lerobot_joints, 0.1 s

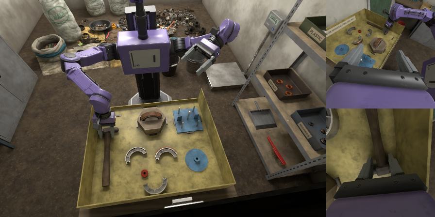R joints 117 34 71 76 -55 -98 -113, 647 -220 41, 33 -13 -94, 3 -99 14, 44. L joints 153 67 64 99 126 75 -51, 480 204 295, 41 -78 -47, -89 -44 -4, 94. Torso joints 548. Base. Camera 1005 16 756, -56 7 -83, 12 99 0
{"right_j1.pos": 117.2, "right_j2.pos": 33.8, "right_j3.pos": 70.8, "right_j4.pos": 76.4, "right_j5.pos": -55.3, "right_j6.pos": -98.5, "right_j7.pos": -112.7, "right_grip.pos": 47, "left_j1.pos": 153.0, "left_j2.pos": 67.4, "left_j3.pos": 64.3, "left_j4.pos": 99.0, "left_j5.pos": 126.4, "left_j6.pos": 74.6, "left_j7.pos": -51.4, "left_grip.pos": 100, "t1.pos": 548.1, "forward.pos": 0.0, "left.pos": 0.0, "turn_left.pos": 0.0}

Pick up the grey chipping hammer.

{"right_j1.pos": 115.4, "right_j2.pos": 33.9, "right_j3.pos": 70.8, "right_j4.pos": 76.1, "right_j5.pos": -57.5, "right_j6.pos": -96.6, "right_j7.pos": -113.6, "right_grip.pos": 47, "left_j1.pos": 153.0, "left_j2.pos": 67.6, "left_j3.pos": 64.2, "left_j4.pos": 99.1, "left_j5.pos": 126.4, "left_j6.pos": 74.6, "left_j7.pos": -51.4, "left_grip.pos": 100, "t1.pos": 548.6, "forward.pos": 0.0, "left.pos": 0.0, "turn_left.pos": 0.0}
